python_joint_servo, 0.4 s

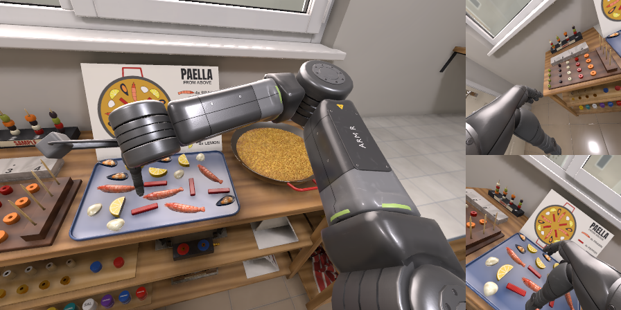R joints 117 38 -96 123 58 -89 103, 500 -109 155, 18 7 -98, 95 -26 15, 96, tips 15 -12 123, 23 106 124, 6 106 125, -10 40 67, -21 39 60. L joints 75 76 -27 112 80 -97 28, 443 400 240, 0 0 -100, -100 0 0, 96, tips 15 12 123, 21 -106 124, 4 -106 125, -13 -107 122, -28 -104 102. Torso joints 191. Base. Head -39 34. Camera 138 -54 483, 56 -52 -64, -62 -78 10
right.servo_j([2.036, 0.666, -1.683, 2.154, 1.015, -1.550, 1.801])
right.gripper.move(0.096)
right.move_thumb(0.015, -0.012, 0.123)
right.move_index(0.023, 0.106, 0.124)
right.move_middle(0.006, 0.106, 0.125)
right.move_ring(-0.010, 0.040, 0.067)
right.move_little(-0.021, 0.039, 0.060)
left.servo_j([1.313, 1.333, -0.478, 1.961, 1.399, -1.696, 0.494])
left.gripper.move(0.096)
left.move_thumb(0.015, 0.012, 0.123)
left.move_index(0.021, -0.106, 0.124)
left.move_middle(0.004, -0.106, 0.125)
left.move_ring(-0.013, -0.107, 0.122)
left.move_little(-0.028, -0.104, 0.102)
torso.move(0.191)
base.move(0.000, 0.000, 0.000)
head.move(-0.678, 0.586)

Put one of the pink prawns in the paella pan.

right.servo_j([2.032, 0.668, -1.692, 2.159, 1.218, -1.805, 2.070])
right.move_middle(0.005, 0.106, 0.125)
left.servo_j([1.311, 1.334, -0.478, 1.961, 1.399, -1.694, 0.494])
head.move(-0.675, 0.586)
